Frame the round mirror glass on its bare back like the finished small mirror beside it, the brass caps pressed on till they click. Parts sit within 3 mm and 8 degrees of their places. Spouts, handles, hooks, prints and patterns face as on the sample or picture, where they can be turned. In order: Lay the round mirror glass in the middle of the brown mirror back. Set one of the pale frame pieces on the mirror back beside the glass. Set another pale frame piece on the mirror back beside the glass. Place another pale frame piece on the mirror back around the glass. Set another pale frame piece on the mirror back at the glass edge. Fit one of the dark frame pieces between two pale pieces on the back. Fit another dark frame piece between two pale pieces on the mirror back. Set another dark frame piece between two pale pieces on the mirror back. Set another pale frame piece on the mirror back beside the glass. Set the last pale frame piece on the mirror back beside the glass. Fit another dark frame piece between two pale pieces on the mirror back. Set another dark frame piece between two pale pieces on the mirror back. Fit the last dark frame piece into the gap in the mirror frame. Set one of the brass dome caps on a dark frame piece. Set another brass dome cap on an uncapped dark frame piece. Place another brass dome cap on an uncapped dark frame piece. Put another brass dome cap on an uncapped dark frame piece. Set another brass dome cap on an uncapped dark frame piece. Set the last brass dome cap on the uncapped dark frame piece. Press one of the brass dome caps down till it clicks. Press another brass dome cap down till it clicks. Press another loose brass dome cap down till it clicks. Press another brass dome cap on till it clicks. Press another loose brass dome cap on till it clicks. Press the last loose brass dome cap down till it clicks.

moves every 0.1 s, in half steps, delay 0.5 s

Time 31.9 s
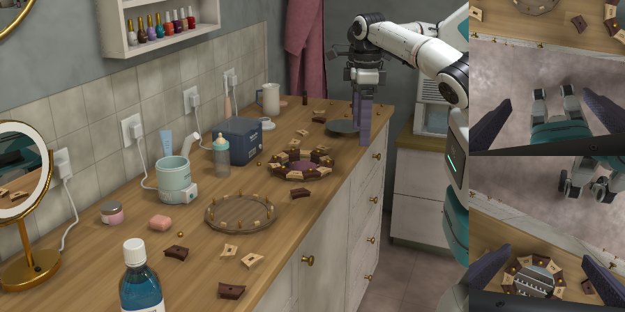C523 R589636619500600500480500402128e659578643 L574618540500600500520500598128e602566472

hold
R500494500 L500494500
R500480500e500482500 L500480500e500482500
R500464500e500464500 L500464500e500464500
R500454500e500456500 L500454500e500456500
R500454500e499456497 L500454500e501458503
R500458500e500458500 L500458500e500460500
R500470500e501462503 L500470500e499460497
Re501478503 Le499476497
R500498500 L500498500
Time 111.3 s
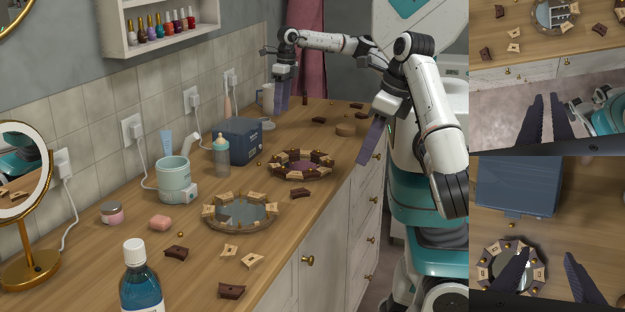C523 R535643672490599495547509588062e611594691 L563618500471594516549500587014e587602432

R555524592500508493500e530512509
R555530589502504497500
R555536589502504497500
R553540588502504497500
R554544586503504495500
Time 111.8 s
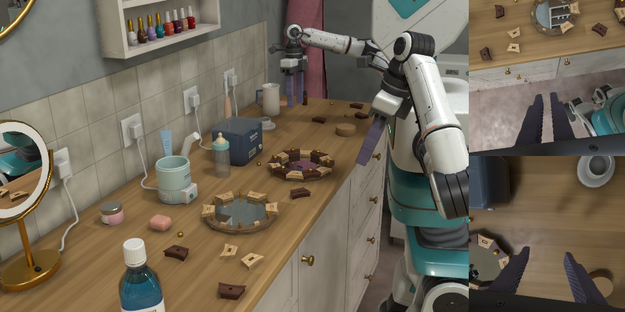C523 R551645698503599490559506581062e620600695 L563618500471594516549500587014e587602432

R552548585502504494500
R551548584502504497500
R551548584502506497500
R552548583502506497500
R542540569502504497500
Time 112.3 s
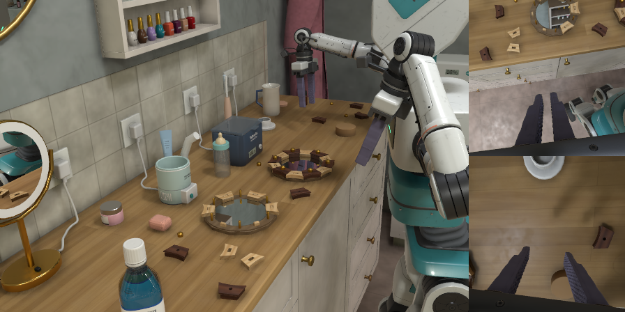C523 R568656724507599490563503578062e628606698 L563618500471594516549500587014e587602432

R531530553
R516516531
R506506513503500499500
hold
hold
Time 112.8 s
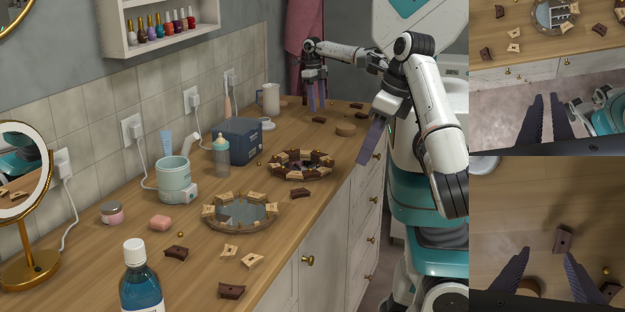C523 R581668745509599490566501575062e627609698 L563618500471594516549500587014e587602432

R498514499500500500492
R498530499500498500500
R498538499
R498540499500498500500
R497534501500498500493
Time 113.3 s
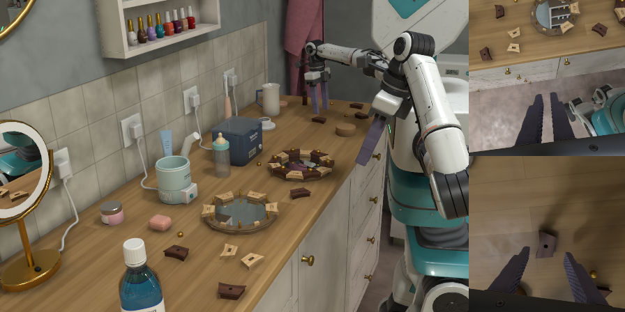C523 R584671750510599491567500575062e623610698 L563618500471594516549500587014e587602432

R500524500
R500512500
hold
hold
R500498500500500500492
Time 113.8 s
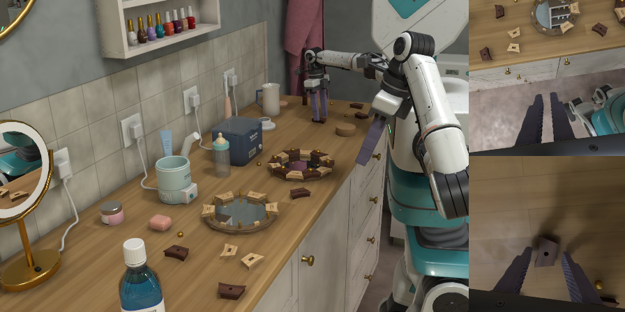C523 R584679750511599491565500576047e624613698 L563618500471594516549500587014e587602432

hold
R500500500500500500492
hold
R500500500500500500492
hold
